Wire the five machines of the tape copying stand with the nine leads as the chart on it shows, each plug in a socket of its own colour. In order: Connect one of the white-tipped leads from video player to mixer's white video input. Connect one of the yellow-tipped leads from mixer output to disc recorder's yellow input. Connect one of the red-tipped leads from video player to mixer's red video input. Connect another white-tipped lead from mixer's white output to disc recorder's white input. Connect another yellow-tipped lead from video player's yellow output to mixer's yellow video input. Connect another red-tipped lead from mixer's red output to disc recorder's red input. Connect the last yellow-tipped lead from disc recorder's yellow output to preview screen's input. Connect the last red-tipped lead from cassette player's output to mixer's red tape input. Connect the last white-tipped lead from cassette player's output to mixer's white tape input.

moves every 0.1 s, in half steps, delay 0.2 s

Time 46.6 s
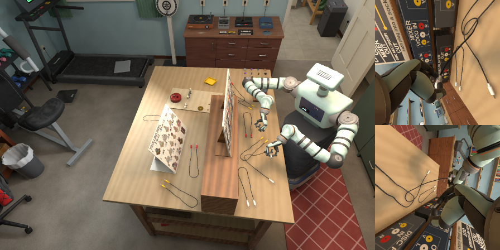C549 R605804497436574479532500405010t514523591i515555591m505537562e611782597 L615806442485566427598500480003t515472590i515451591m505462552e700788417

L483446525484526507500t501496499i501505498
L484440527480522511500t501495498i501505497
L483434528476518512500t500493497i501506497
L483430528473516515500i501507496
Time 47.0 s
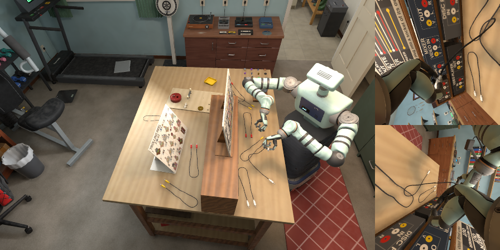C549 R605804497436574479532500405010t514523591i515555591m505537562e611782597 L609795448465558426591500458003t515472590i515451591m505462552e699782417

L484428527473516518500t501491496i502508496
L484428527473516518500i502509495
L484430527474514520500e471468528
L484428527474514520500t501490496i501510495
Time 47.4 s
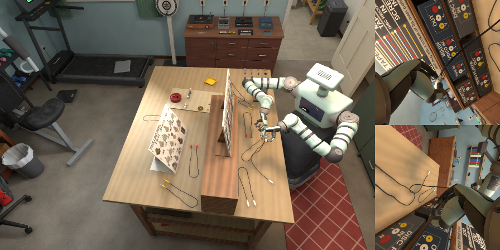C549 R605804497436574479532500405010t514523591i515555591m505537562e611782597 L604778454450537422584500446002t515472590i515451591m505462552e695776420

L484428527474516520500
L484428527476516521500
L484428524477514522500
L486426522479512521500
